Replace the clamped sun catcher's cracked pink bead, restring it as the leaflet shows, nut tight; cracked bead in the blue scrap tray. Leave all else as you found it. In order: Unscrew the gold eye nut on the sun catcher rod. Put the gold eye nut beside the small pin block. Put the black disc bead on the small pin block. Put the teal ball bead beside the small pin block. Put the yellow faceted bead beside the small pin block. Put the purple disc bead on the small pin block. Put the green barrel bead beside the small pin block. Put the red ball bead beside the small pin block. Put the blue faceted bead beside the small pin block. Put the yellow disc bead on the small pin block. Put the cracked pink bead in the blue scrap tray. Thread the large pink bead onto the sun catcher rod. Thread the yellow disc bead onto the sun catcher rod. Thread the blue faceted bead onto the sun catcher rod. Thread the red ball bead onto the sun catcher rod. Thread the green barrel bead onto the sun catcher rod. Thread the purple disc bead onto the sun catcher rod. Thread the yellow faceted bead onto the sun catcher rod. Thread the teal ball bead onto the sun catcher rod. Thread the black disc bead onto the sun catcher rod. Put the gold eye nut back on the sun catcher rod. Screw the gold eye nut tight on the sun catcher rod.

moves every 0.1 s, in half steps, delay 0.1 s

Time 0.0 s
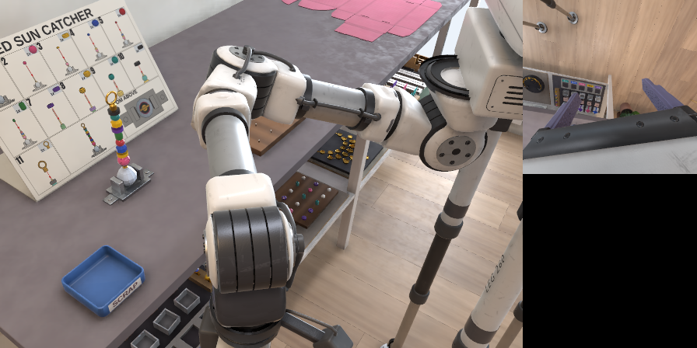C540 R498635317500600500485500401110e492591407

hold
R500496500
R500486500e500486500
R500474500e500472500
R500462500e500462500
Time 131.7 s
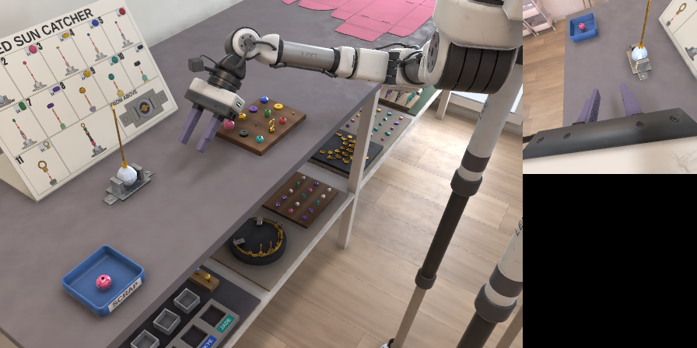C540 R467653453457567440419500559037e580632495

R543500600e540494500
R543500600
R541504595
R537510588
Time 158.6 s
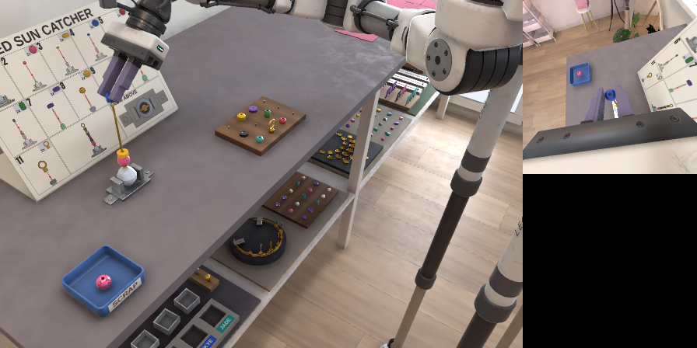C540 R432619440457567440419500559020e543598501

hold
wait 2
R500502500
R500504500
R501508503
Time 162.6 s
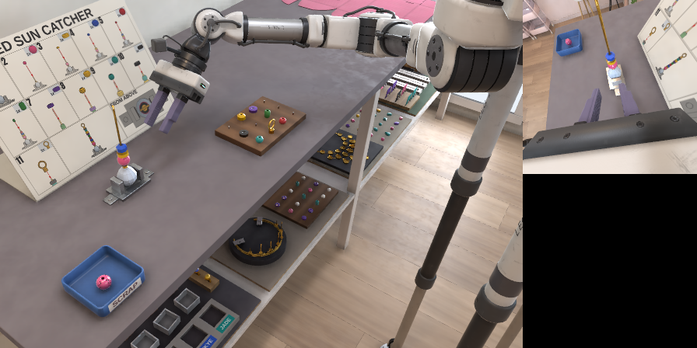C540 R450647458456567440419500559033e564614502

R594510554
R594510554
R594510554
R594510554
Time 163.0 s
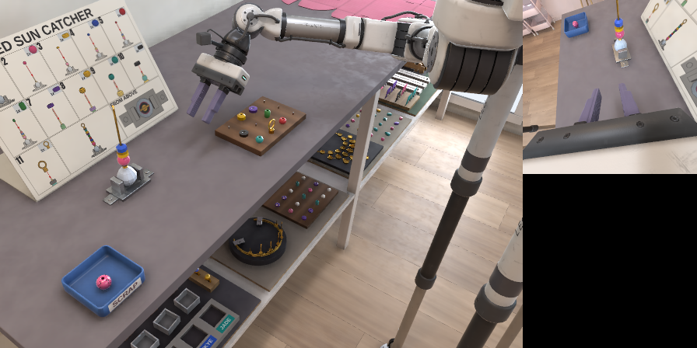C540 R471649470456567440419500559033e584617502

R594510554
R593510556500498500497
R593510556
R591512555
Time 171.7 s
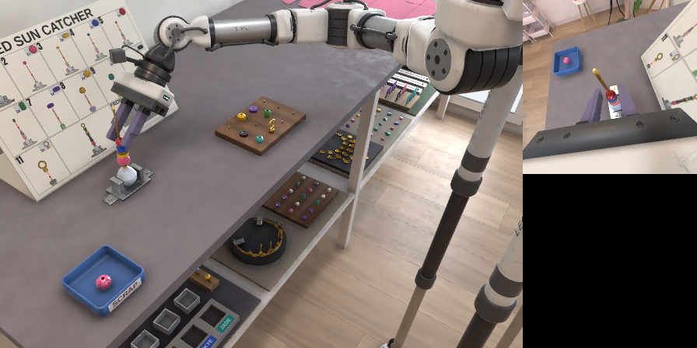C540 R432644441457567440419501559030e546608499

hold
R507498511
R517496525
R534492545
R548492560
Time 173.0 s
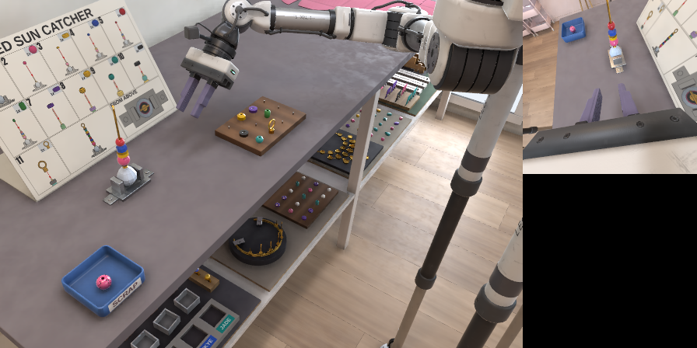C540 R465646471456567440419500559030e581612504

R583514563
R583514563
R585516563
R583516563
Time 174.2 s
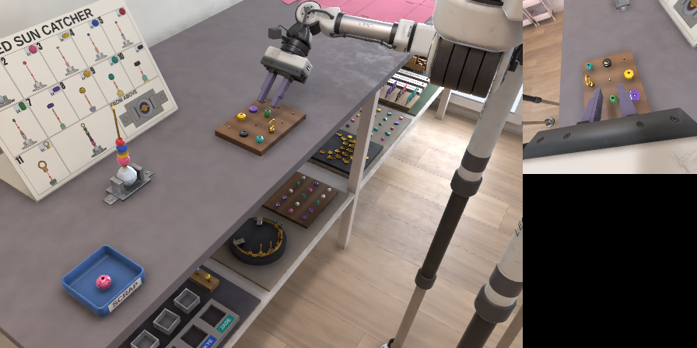C540 R505660502456567440419500559027e611618495

hold
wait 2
R498508499
R498518499
R498526499
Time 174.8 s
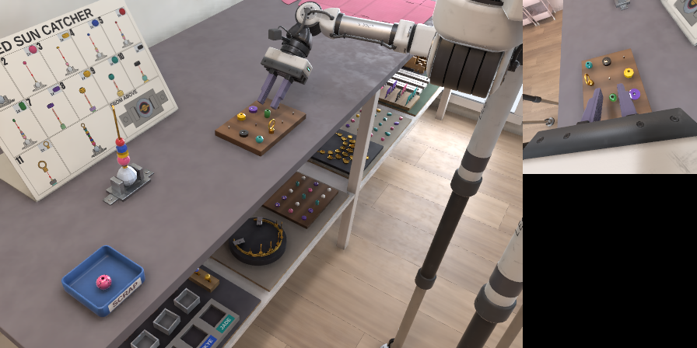C540 R505661502457567440419500559027e611618495

R498528499
R500522500
R500514500
R500508500
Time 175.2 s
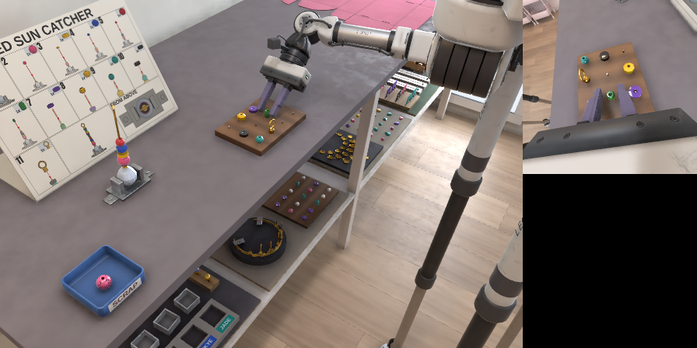C540 R505667502457567440419500559027e610621494

hold
hold
R500498500500500500473
hold
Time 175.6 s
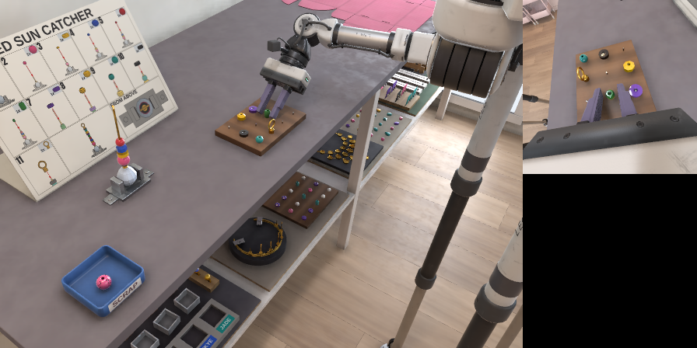C540 R505668502457567440419500559027e610621494

R500500500
hold
hold
hold
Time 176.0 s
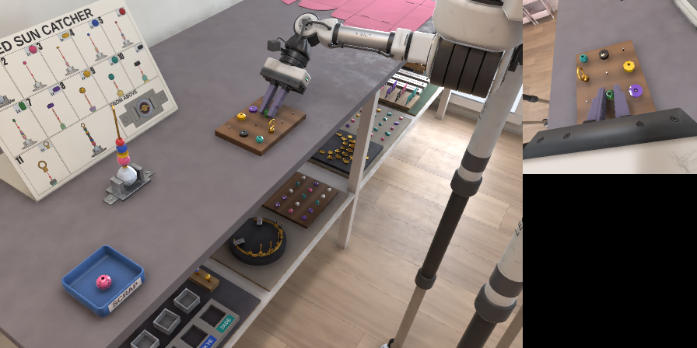C540 R505668502457567440419500559014e610621494

hold
hold
R500486500
R498470499
R494446494
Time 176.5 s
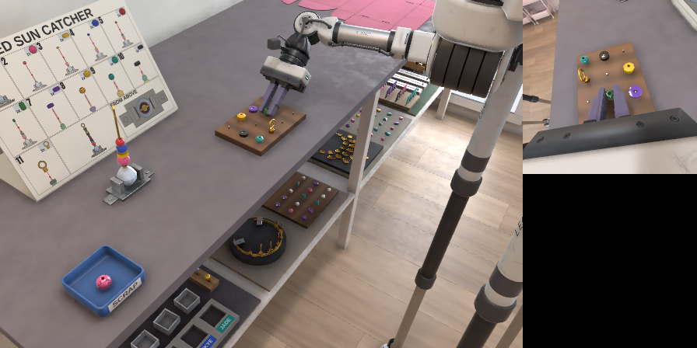C540 R505665502457567440419500559014e610621494

R485430487
R467428472
R449436456
R437444448
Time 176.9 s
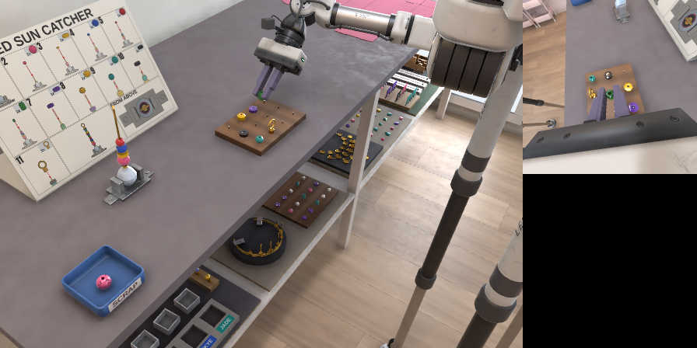C540 R499651498457567440419500559014e609615497

R431450442
R429452441
R429454441
R429452441
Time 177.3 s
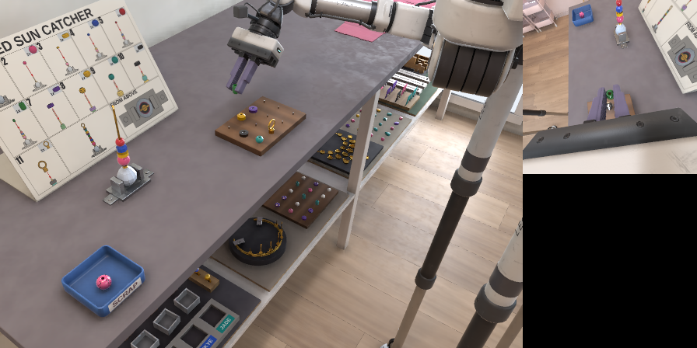C540 R484640485457567440419500559014e600610502

R429452439
R429454441
R429454441
R431452442
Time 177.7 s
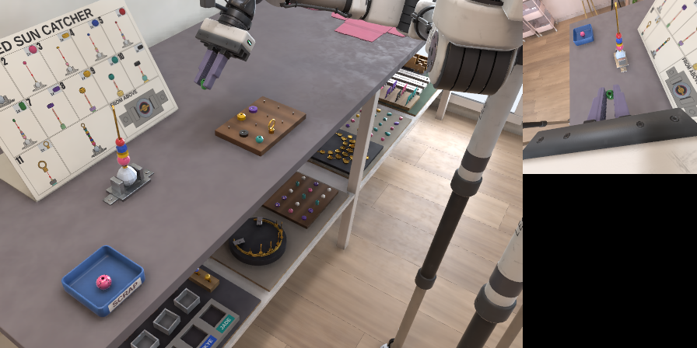C540 R469630472457567440419500559014e586605506

R431452442
R429454441
R427456440
R426464438
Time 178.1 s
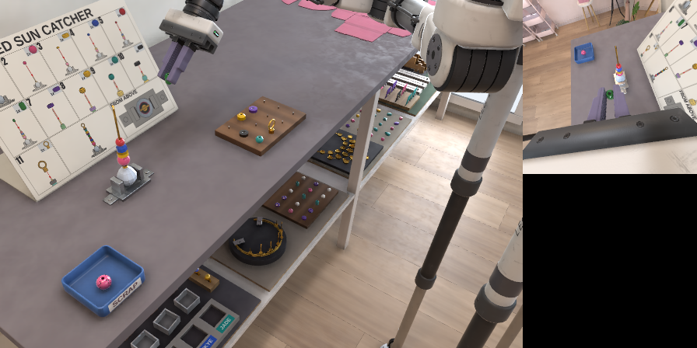C540 R453619458457567440419500559014e569597507

R426472438
R433484442
R441496449
R455512462
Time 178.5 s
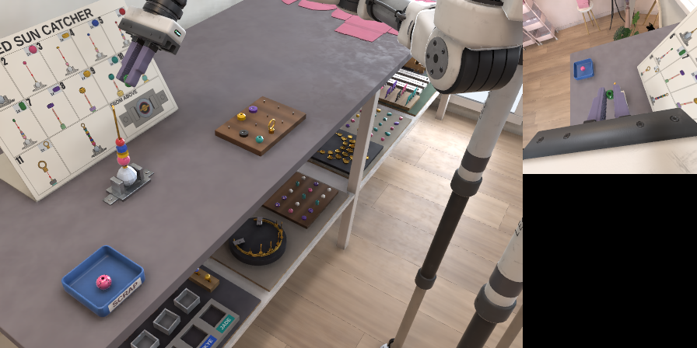C540 R438614445457567440419500558014e551591504

R470524476
R485526489
R497520497
R500510500
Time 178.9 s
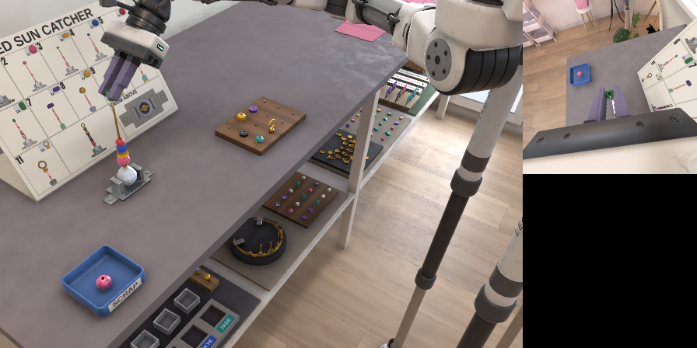C540 R432619440456567440419500559014e544592502

hold
hold
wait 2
R501502503
R501506503
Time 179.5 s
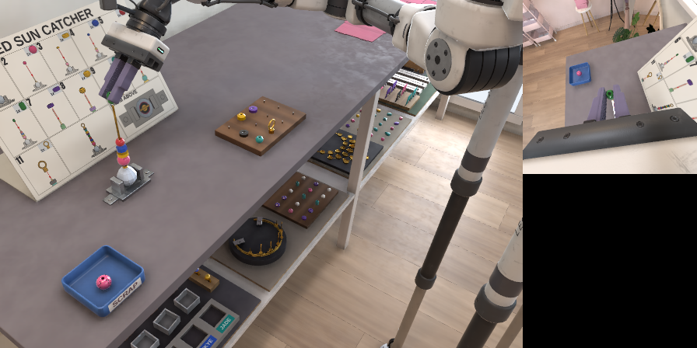C540 R432620440456567440419500559014e544593502

R500508500
R500508500
R500510500
R500510500
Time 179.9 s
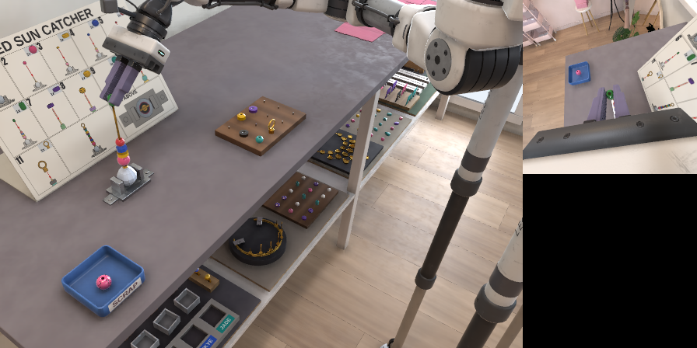C540 R432621440456567440419500559014e544594502

R500508500
R500508500
R500508500
hold
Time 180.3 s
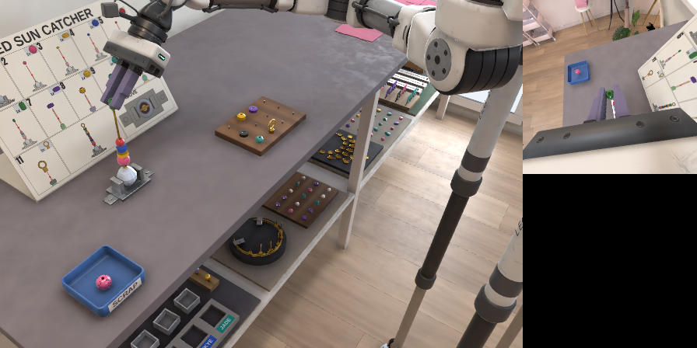C540 R432623440456567440419500559014e545595501

hold
hold
R500512500
R500526500
R500546500
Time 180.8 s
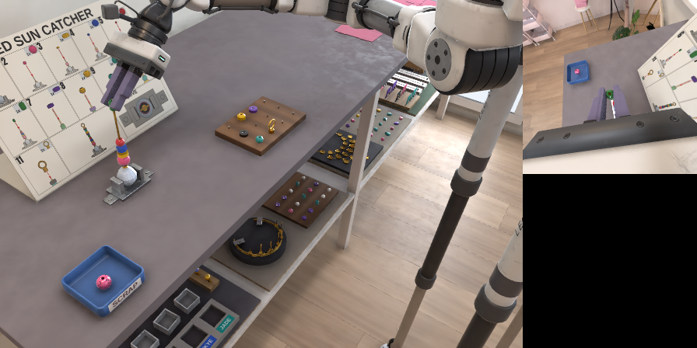C540 R432625440456567440419500559014e545596501

R500558500
R500556500
R500544500
R501530498
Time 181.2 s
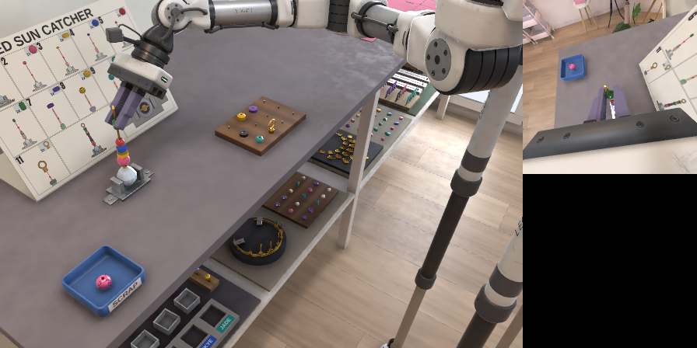C540 R432636440456567440419500559014e545602501

R501518498500500500513
R500508500
hold
hold
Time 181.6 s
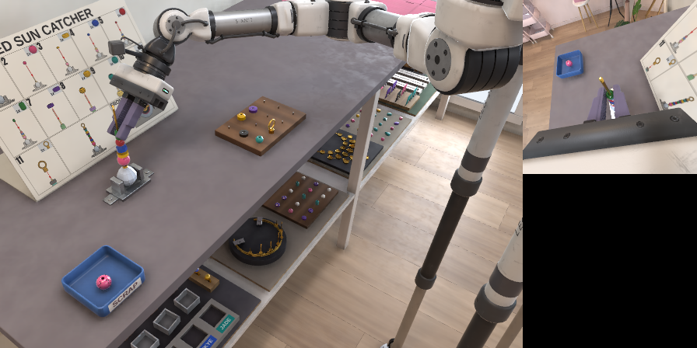C540 R432640440456567440419500559014e546604500

hold
hold
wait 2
R509498511
R517496525
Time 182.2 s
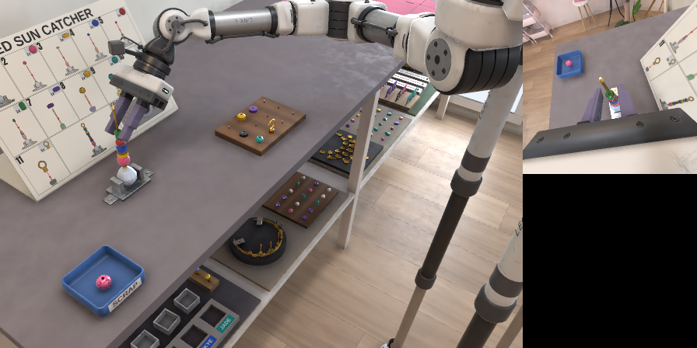C540 R432640440456567440419500559027e545604500

R532494544
R544494558
R556498567
R561504570500498500503
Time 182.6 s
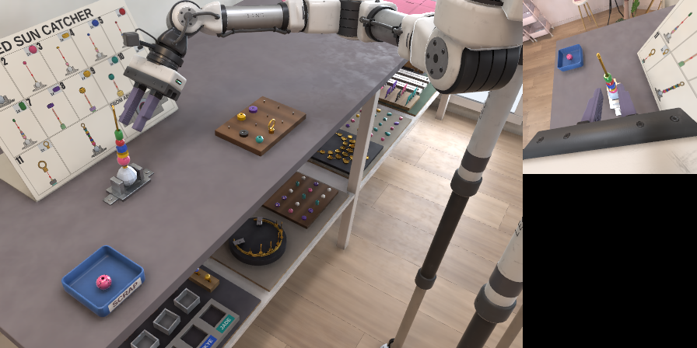C540 R439639449456567440419500559027e554605503

R567512572
R571518572
R571520572
R571520572
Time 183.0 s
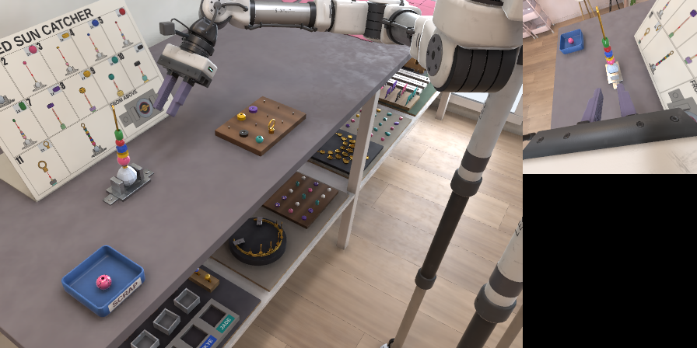C540 R453641465456567440419500558029e570608505

R571522572
R573520572
R573520574
R571520573500500500503
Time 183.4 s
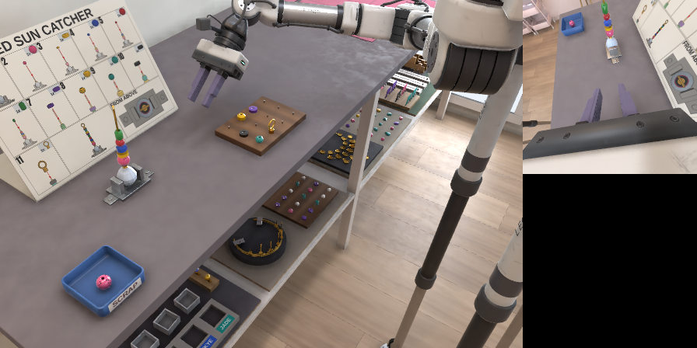C540 R469646481456567440419500558030e585611504

R571520572
R571522572501500498504
R568526568
R561530560
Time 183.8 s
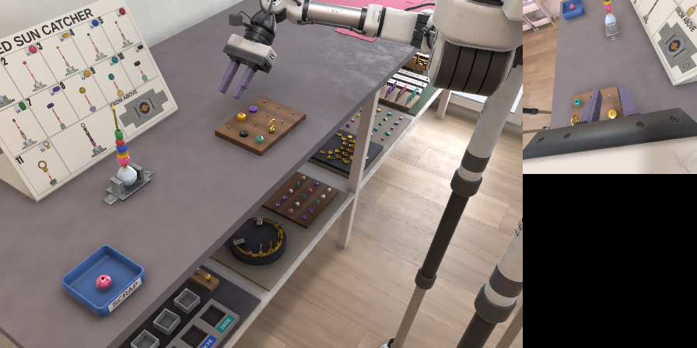C540 R485650497456567440419500559034e596613502

R545536544
R529540528
R515534518
R508522509
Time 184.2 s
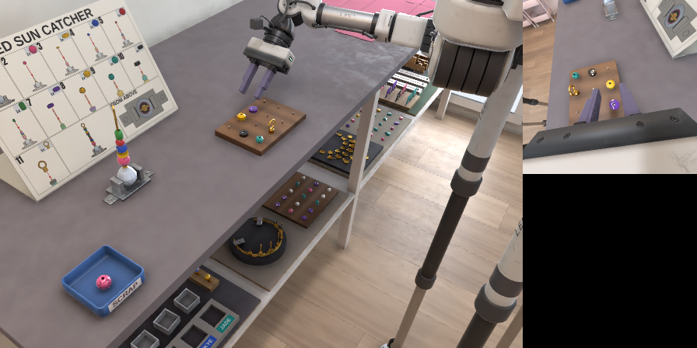C540 R495658508457567440419500558034e600615500

R503510503
hold
hold
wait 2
R500508500
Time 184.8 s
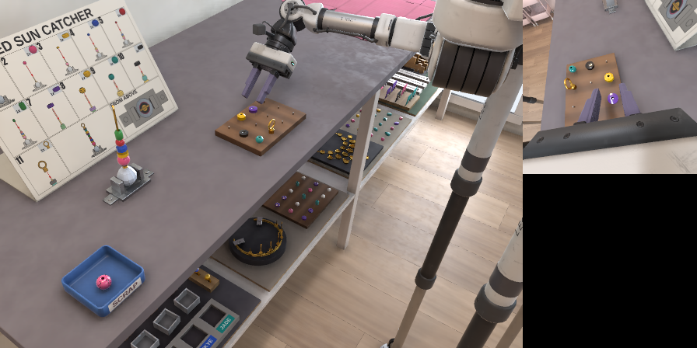C540 R496661509457567440419500558034e600616499

R500518500
R499526497
R498528499
R500522500
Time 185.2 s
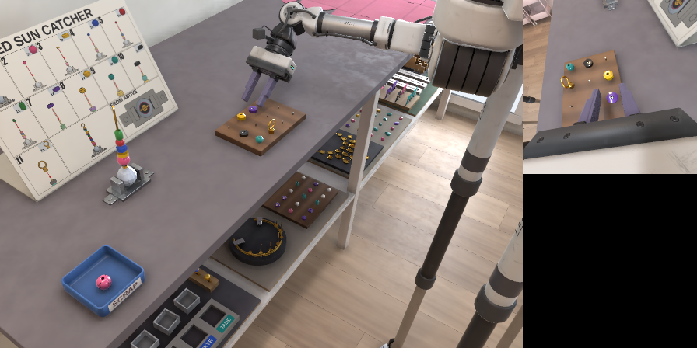C540 R496664509457567440419500558034e600618499

R502514501
hold
R500502500
R500500500500500500466
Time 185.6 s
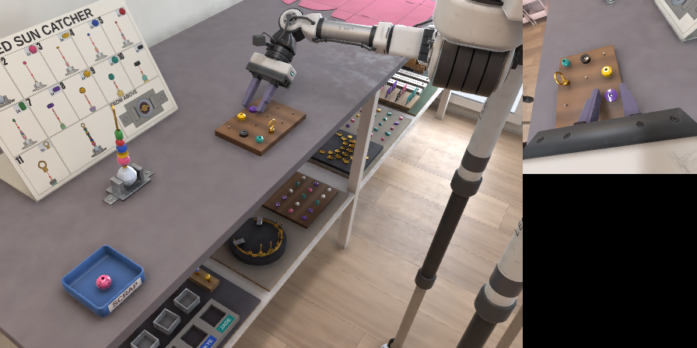C540 R496667509457567440419500558034e600619498

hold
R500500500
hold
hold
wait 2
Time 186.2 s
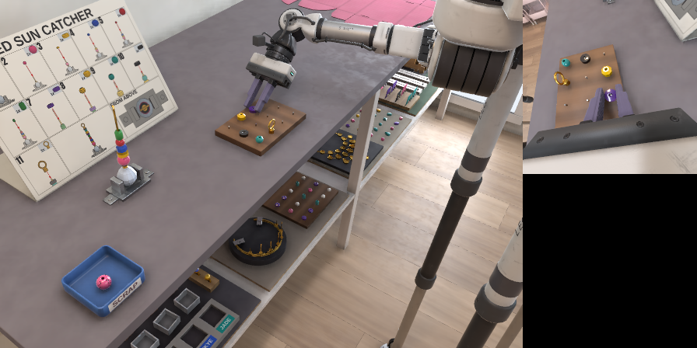C540 R496668509457567440419500558021e600619498

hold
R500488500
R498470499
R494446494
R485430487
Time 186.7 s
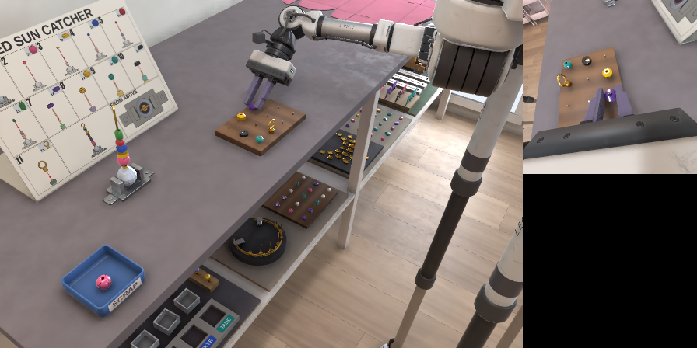C540 R496665509457567440419500558021e600618499

R472428470
R457434452
R443444442
R439450436e468476515
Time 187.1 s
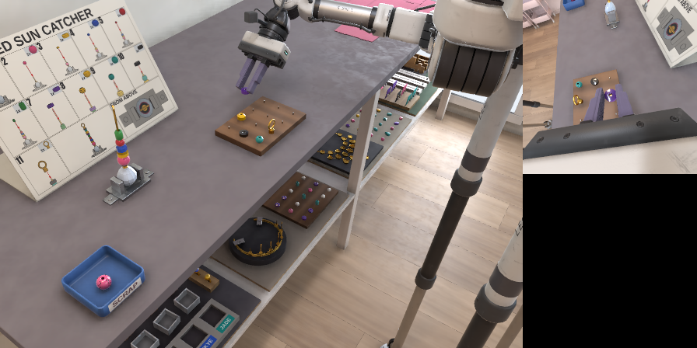C540 R490650502457567440419500559021e599612501

R438452433e463474515
R438452433
R438452433
R437454435
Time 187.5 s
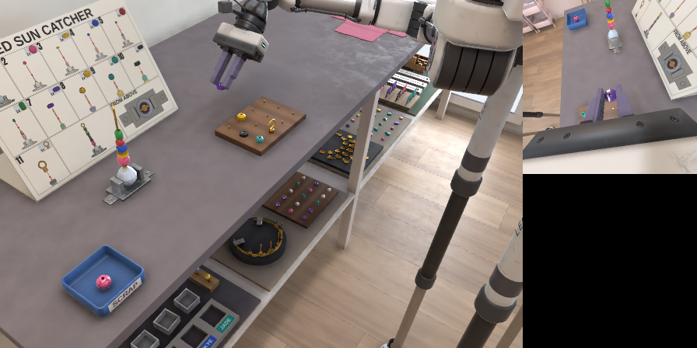C540 R477639488457567440419500558021e591606505

R437454435
R438452433
R438452433
R437452435
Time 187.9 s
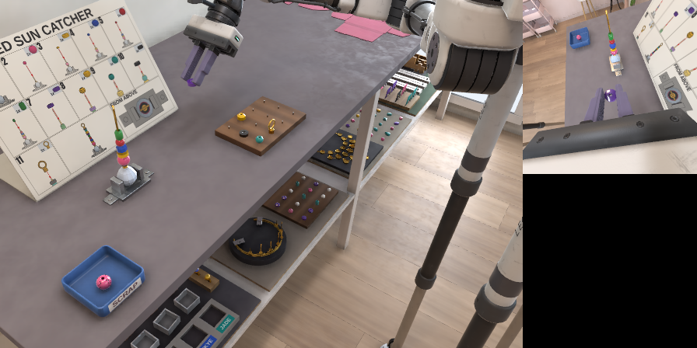C540 R463629473457567440419500558021e578600507

R437454435
R436458433
R434464430
R434472430
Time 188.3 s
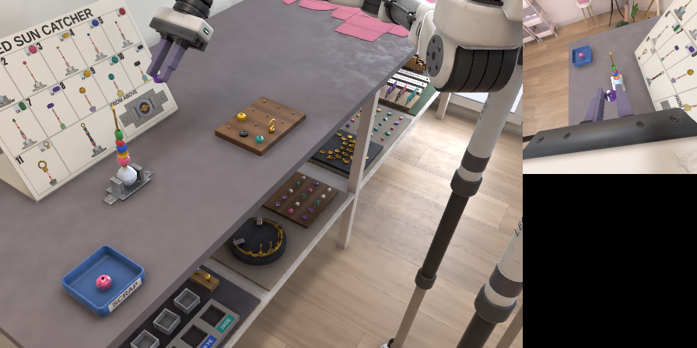C540 R449618458457567440419500558021e563593507

R441484437
R446496445
R460512460
R475524473
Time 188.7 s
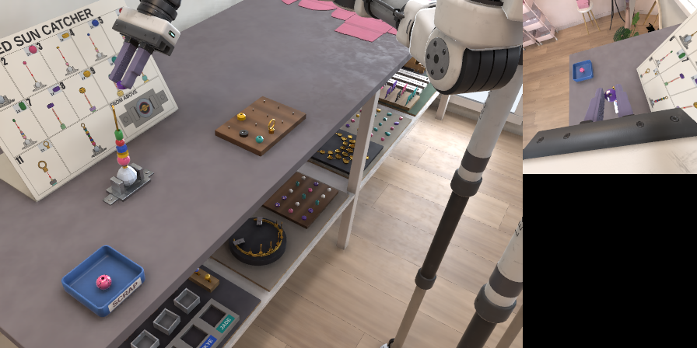C540 R436615444457567440419500558021e548589503

R487526487
R495520496
hold
hold
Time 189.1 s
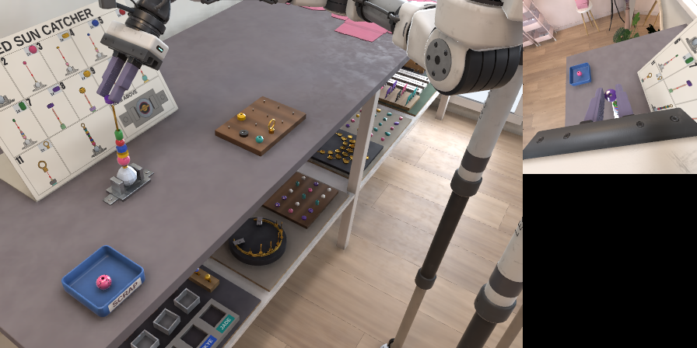C540 R432619440457567440419500558021e544591502

R502500501
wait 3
R500502500
R500506500
R500508500
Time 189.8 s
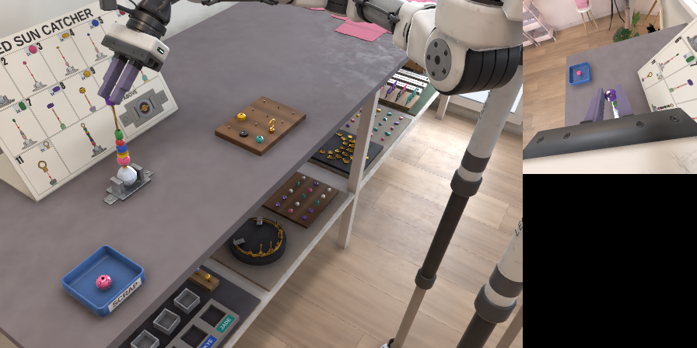C540 R432620440457567440419500558021e544591502

R500508500
R500508500
R500510500
R500510500
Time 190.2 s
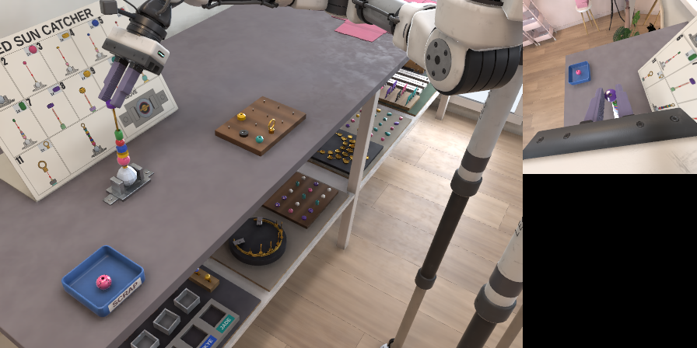C540 R432622440457567440419500558021e544592502

R500508500
R500506500
hold
R500502500
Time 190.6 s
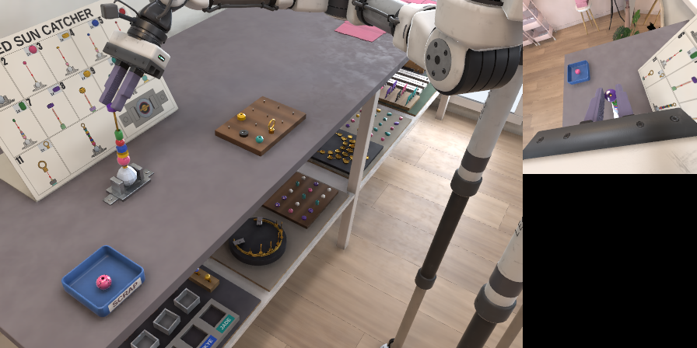C540 R432623440457567440419500558021e545593502

hold
hold
R500516500
R500532500
R500544500
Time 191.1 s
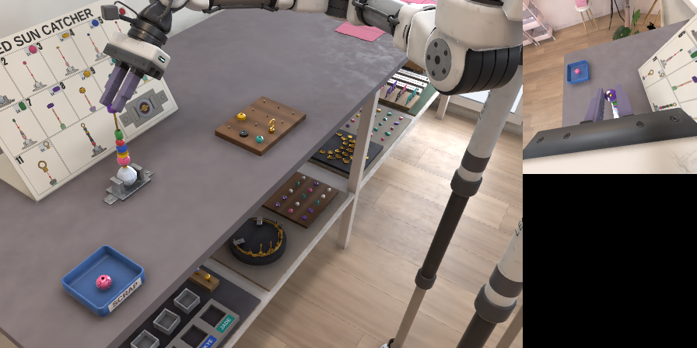C540 R432625440457567440419500558021e545594502

R500546500
R500536500
R502524501500500500513
R502510501
